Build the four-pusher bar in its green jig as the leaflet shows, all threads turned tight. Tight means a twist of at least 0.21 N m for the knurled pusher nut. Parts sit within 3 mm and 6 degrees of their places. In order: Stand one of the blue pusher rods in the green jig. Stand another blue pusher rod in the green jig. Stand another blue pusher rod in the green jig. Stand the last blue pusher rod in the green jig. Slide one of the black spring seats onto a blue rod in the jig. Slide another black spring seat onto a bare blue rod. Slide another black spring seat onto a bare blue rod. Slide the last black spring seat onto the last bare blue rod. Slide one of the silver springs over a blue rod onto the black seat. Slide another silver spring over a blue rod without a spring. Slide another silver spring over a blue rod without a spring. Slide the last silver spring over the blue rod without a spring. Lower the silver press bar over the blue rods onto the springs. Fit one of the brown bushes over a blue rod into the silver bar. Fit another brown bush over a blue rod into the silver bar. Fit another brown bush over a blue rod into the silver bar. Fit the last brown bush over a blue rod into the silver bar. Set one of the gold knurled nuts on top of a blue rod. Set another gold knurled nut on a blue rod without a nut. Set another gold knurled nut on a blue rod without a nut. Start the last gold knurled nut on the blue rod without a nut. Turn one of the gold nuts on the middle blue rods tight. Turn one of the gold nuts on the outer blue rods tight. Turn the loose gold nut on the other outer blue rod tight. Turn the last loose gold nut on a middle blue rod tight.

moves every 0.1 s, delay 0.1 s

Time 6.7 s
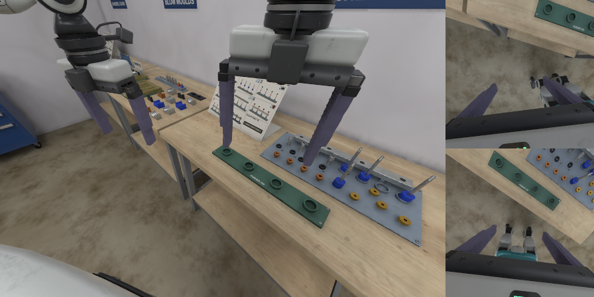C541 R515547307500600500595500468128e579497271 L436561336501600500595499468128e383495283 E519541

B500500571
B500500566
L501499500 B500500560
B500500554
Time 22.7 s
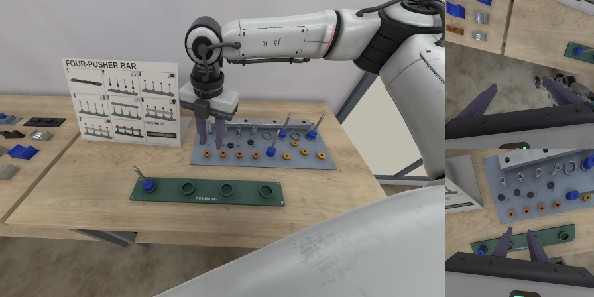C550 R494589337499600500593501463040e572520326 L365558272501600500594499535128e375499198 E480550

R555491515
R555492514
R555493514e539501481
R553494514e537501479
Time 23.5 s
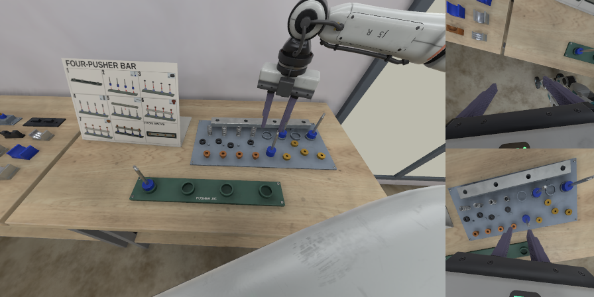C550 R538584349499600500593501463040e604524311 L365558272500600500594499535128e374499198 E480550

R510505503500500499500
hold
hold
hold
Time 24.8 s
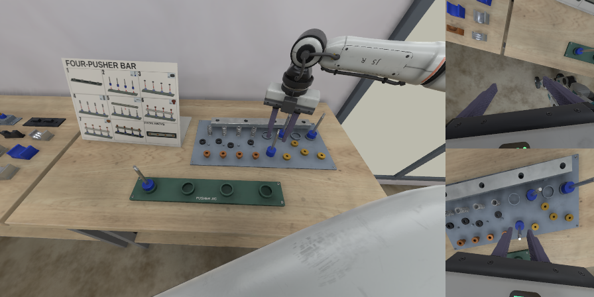C550 R542600350500600500593500463040e606529311 L365558272500600500594500535128e375499198 E480550

R500508499
hold
R500500500
hold
R500500500500500500460
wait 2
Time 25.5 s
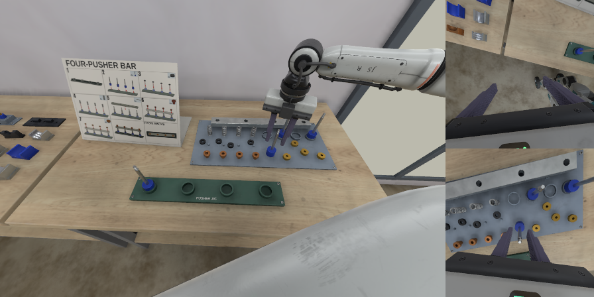C550 R542602350500600500593500463040e606530311 L365558272500600500594500535128e375499198 E480550

hold
hold
hold
R499498500
R495487498
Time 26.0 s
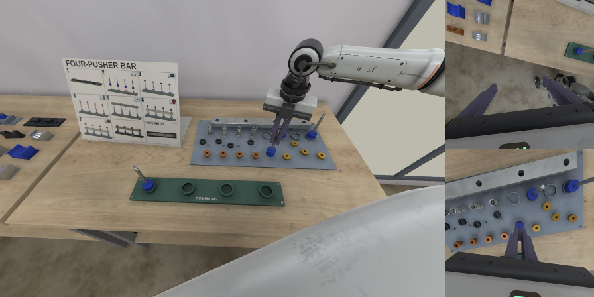C550 R542602350500600500593500463009e606530311 L365558272500600500594500535128e375499198 E480550

R488475494e495488503
R474474487
R461480480
R451489476
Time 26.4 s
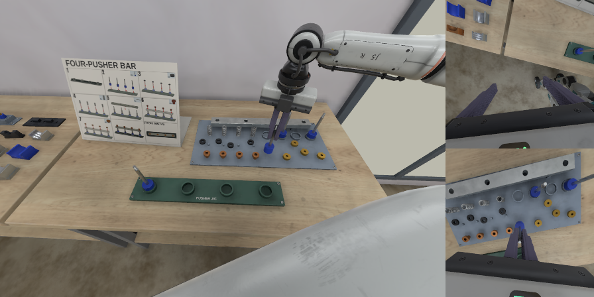C550 R533593345500600500593500463009e600525315 L365558272500600500594500535128e374499198 E480550

R447496474
R445502472e458492521
R444504471e454491519
R444504471e449495517
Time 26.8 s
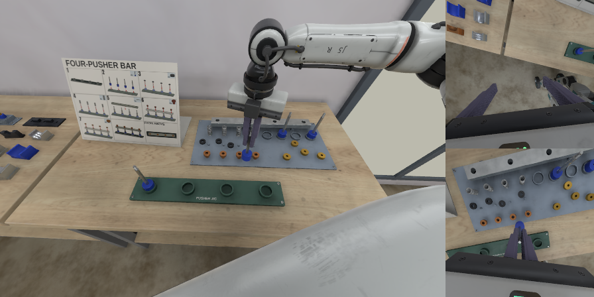C550 R510592333501600500593499463009e581521324 L365558272500600500594500535128e375499198 E480550

R444504472e447498514
R444504472e444496509
R446504472
R453503476
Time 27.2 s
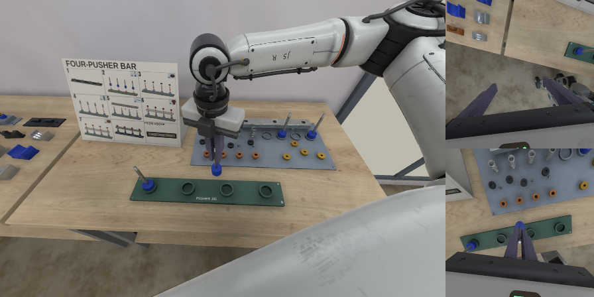C550 R485594320501600500593499463009e556519328 L365558272500600500594500535128e375499198 E480550

R461503480
R473502486
R483501492
R491500496
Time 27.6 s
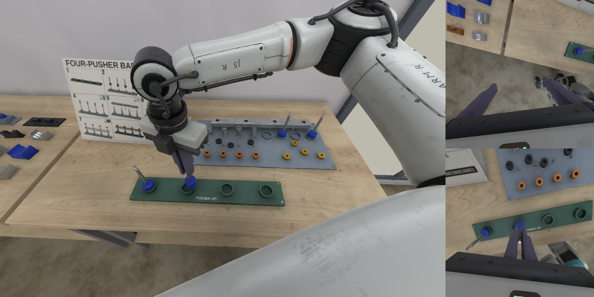C550 R470595313500600500593500463009e543520327 L365558272500600500594500535128e375499198 E480550

hold
R500500500
hold
hold
hold
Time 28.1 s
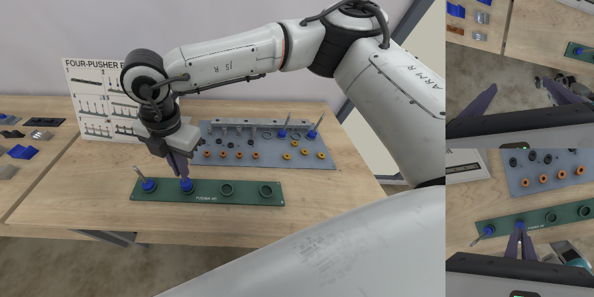C550 R469595312500600500593500463009e542520327 L365558272500600500594500535128e375499198 E480550

hold
R500502501
R500504501
R500507500
R500509500
R500510500
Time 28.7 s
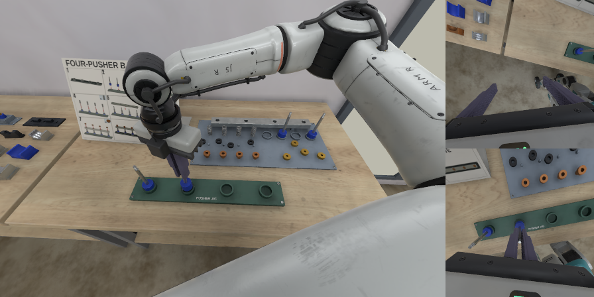C550 R469597312500600500593500463009e542522327 L365558272500600500594500535128e375499198 E480550

R501509500
R500506500
R500504500
hold
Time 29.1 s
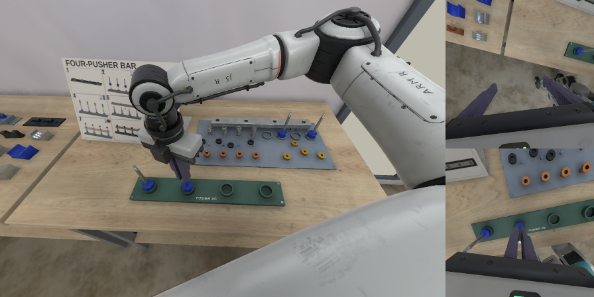C550 R469601312500600500593500463009e542523328 L365558272500600500594500535128e375499198 E480550

hold
R500501500500500500531
hold
hold
hold
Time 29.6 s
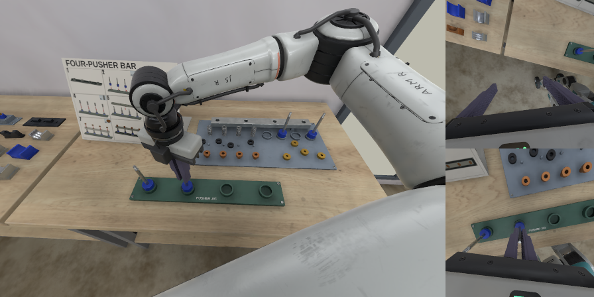C550 R469601312500600500593500463025e542523328 L365558272500600500594500535128e375499198 E480550

hold
hold
R501499502
R505494511
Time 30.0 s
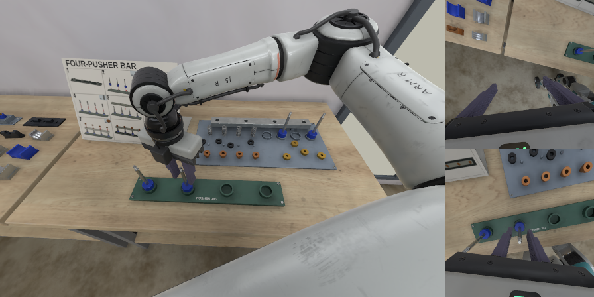C550 R469601312500600500593500463040e542523328 L365558272500600500594500535128e375499198 E480550

R510489521
R522489528
R534491532
R543492533
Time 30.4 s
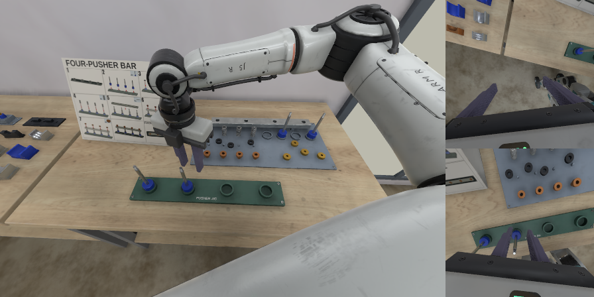C550 R478597324500600500593500463040e553522329 L365558272500600500594499535128e375499198 E480550

R548492533e546497497
R551492531e548495493
R552493530
R552494531
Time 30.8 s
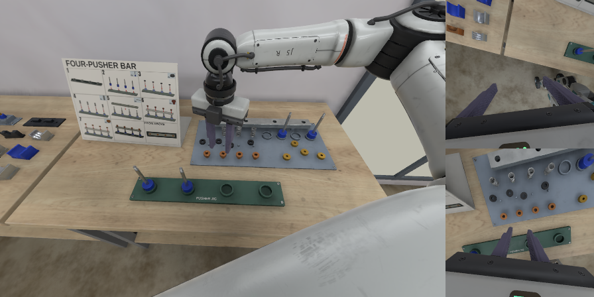C550 R500593338499600500593501463040e575522326 L365558272500600500594499535128e375499198 E480550

R551494531
R551493531
R551493531
R551493531
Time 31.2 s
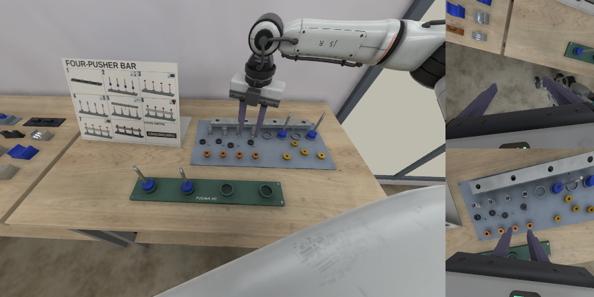C550 R523590352499600500593501463040e591524320 L365558272500600500594499535128e375499198 E480550

R551493531e523499486
R551493531
R549493529
R542495525
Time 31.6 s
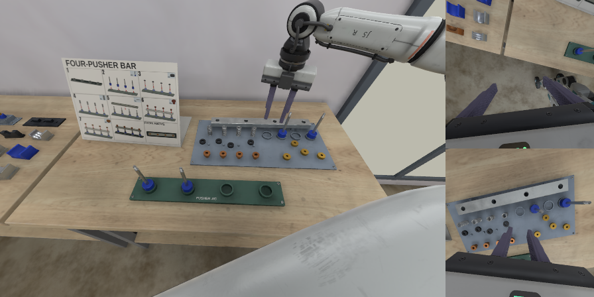C550 R545587366499600499593500463040e600524315 L365558272500600500594499535128e375499198 E480550

R534496521
R524497515
R516498510
R508499505
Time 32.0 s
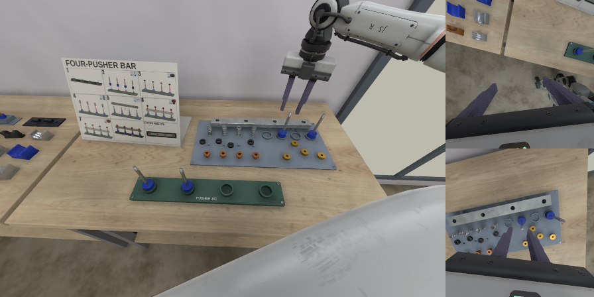C550 R557586373500600500593500463040e602525313 L365558272500600500594500535128e375499198 E480550

hold
hold
hold
hold
hold
